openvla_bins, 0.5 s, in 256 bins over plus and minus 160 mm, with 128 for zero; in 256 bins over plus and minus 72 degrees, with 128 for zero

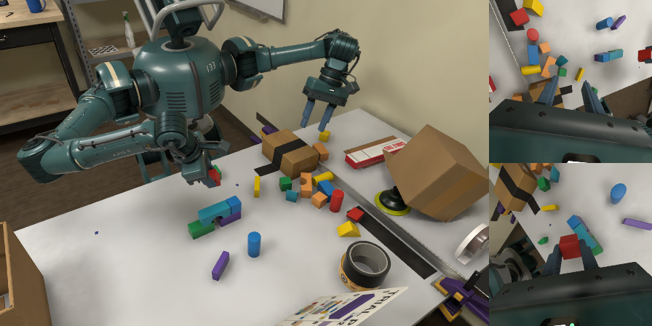R -86 33 833, 28 47 83, 10 85 -52, 33. L 189 -105 917, -29 87 39, -94 -18 -29, 45. Base. Camera 744, 0 -78 -63

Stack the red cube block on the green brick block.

91 178 145 91 85 115 1 144 127 139 145 114 121 105 128 128 128
